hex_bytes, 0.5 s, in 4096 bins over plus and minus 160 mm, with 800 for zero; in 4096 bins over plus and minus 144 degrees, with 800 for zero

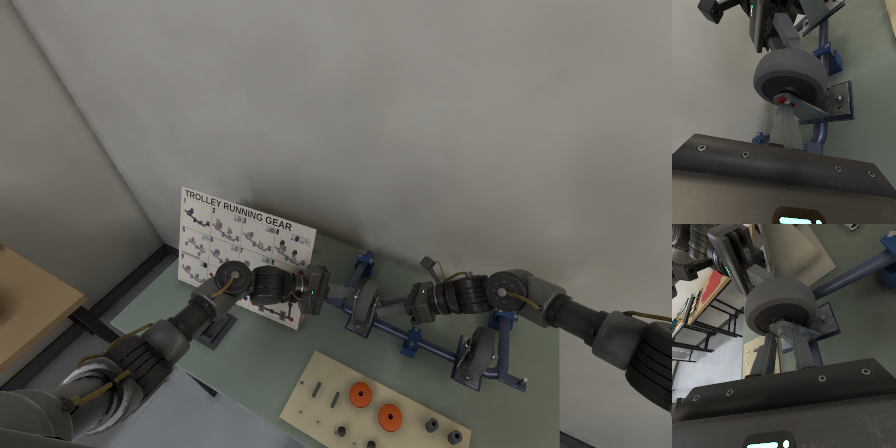R 115 680 363, -85 51 12, 39 45 80, 23. L 35 680 404, 92 37 14, -26 82 -51, 0. Base. Camera 816, 0 73 69, 100 0 0

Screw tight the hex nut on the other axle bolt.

80780580066D8005BECAA800800800800800800FFF800800800
